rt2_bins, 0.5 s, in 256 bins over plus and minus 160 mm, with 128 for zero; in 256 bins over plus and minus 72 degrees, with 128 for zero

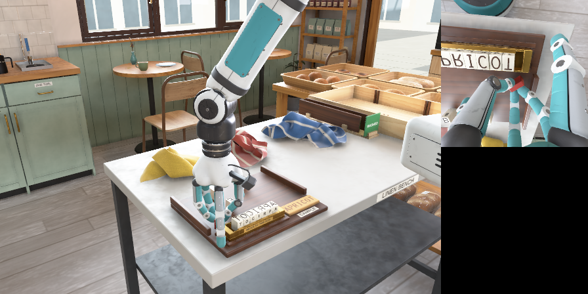R 420 427 39, 0 0 -100, 56 83 0, 10, tips 0 -12 147, 93 -31 143, 8 11 147, -8 11 147, -93 -30 143. Base. Camera -239 643 489, 87 -30 -39, -33 -94 -2

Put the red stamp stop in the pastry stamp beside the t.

0 128 128 129 128 128 128 232 128 124 130 128 128 128 130 131 129 127 132 129 128 128 128 128 128 128
